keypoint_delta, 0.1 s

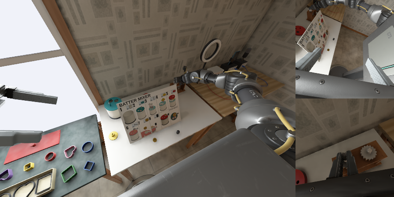R 256 591 760, -18 67 72, 97 0 24, 11. L -223 190 127, 80 56 24, 41 -21 -89, 110. Base. Camera 740, 0 74 67, 100 0 0

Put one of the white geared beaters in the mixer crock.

R500454499510501503490500498 L500500499
